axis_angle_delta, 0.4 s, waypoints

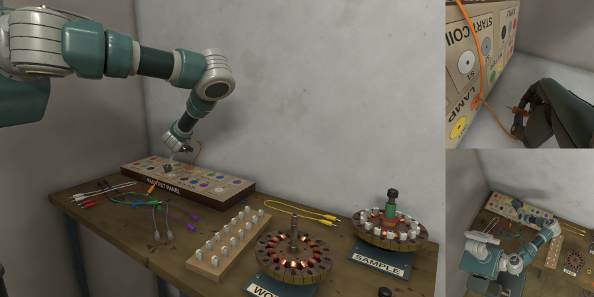R 645 -28 125, 90 -10 -43, 14 99 8, 1, tips 18 35 106, 18 56 108, 7 45 63, -10 43 56, -22 42 51. Base. Camera -244 -690 439, 84 47 -28, 48 -88 -3

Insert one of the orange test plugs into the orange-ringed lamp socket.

position: 0.1 -0.2 -2.2; rotation: -0.58 0.13 -0.80 0.4; gripper: 0.0; thumb: 0.0 0.5 -0.2; index: 0.1 -0.5 -0.2; middle: 0.0 0.0 -0.1; ring: 0.0 0.0 0.1; little: 0.0 0.0 0.1
base: -0.1 0.0 0.0
